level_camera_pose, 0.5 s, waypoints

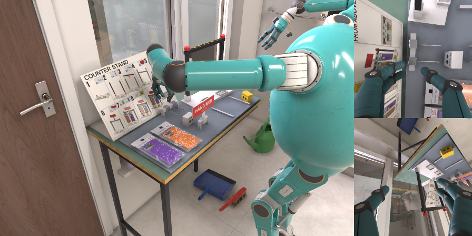R 439 467 1396, -67 75 -4, -2 -8 -100, 100, tips 0 -59 146, 12 58 147, -12 58 147. L -74 599 1072, 9 97 20, 74 7 -66, 32, tips 0 25 146, 12 -24 147, -12 -24 147. Base. Camera 713, -2 55 83, 100 3 0
R610617599433575496498492400100t500500500i500500500m500500500 L481650518509597520574507434032t500500500i500500500m500500500 B500500500

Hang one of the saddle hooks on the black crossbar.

R610617599433574496562553442101t500501500 L481650518509597521574507434032
